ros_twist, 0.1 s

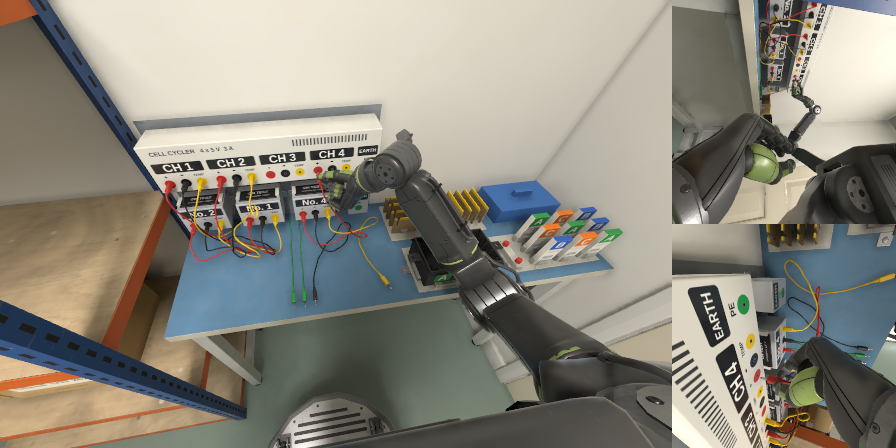R 574 -52 222, 64 75 -17, 0 -22 -98, 0, tips 16 36 124, 16 58 126, 7 45 62, -10 43 56, -22 42 51. L 70 213 47, -6 -75 66, -96 22 15, 10, tips 15 -34 125, 21 -59 126, 4 -59 126, -13 -60 122, -28 -62 109. Base. Head -9 49. Camera 98 -11 611, 65 -10 -75, -15 -99 0

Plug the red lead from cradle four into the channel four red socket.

right_twist: {linear: {x: 0.010, y: -0.002, z: -0.010}, angular: {x: 0.00, y: 0.00, z: 0.00}}
right_gripper: {position: 0.000}
right_thumb: {thumb_x: 0.000, thumb_y: 0.000, thumb_z: 0.000}
right_index: {index_x: 0.000, index_y: 0.000, index_z: 0.000}
right_middle: {middle_x: 0.000, middle_y: 0.000, middle_z: 0.000}
right_ring: {ring_x: 0.000, ring_y: 0.000, ring_z: 0.000}
right_little: {little_x: 0.000, little_y: 0.000, little_z: 0.000}
left_twist: {linear: {x: 0.000, y: 0.000, z: 0.000}, angular: {x: 0.00, y: 0.00, z: 0.00}}
left_gripper: {position: 0.010}
left_thumb: {thumb_x: 0.000, thumb_y: 0.000, thumb_z: 0.000}
left_index: {index_x: 0.000, index_y: 0.000, index_z: 0.000}
left_middle: {middle_x: 0.000, middle_y: 0.000, middle_z: 0.000}
left_ring: {ring_x: 0.000, ring_y: 0.000, ring_z: 0.000}
left_little: {little_x: 0.000, little_y: 0.000, little_z: 0.000}
cmd_vel: {linear: {x: 0.000, y: 0.000}, angular: {z: 0.00}}
head: {pan: 0.00, tilt: 0.00}
